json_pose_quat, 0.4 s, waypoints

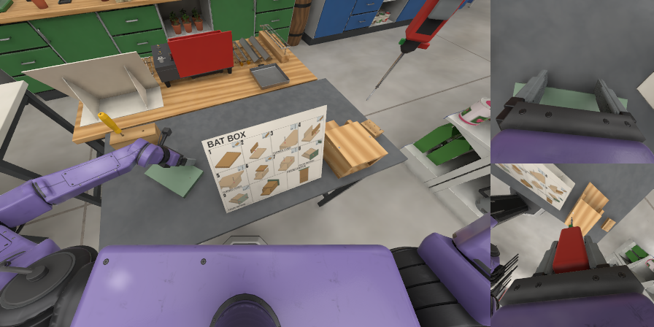R 503 -346 525, -3 -4 -100, 92 -40 -1, 46. L 498 270 25, 46 -26 -85, -49 -87 0, 90. Base. Head 0 60. Camera 116 0 636, 50 0 -87, 0 -100 0
{"right": {"position": [0.503, -0.346, 0.525], "rotation": [0.008, 0.835, 0.549, -0.021], "gripper": 0.046}, "left": {"position": [0.498, 0.270, 0.025], "rotation": [0.069, 0.930, -0.244, 0.265], "gripper": 0.090}, "base": [0.000, 0.000, 0.000], "head": [-0.001, 1.052]}

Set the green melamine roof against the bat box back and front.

{"right": {"position": [0.503, -0.346, 0.526], "gripper": 0.036}, "left": {"position": [0.499, 0.270, 0.024], "rotation": [0.070, 0.931, -0.245, 0.263]}}
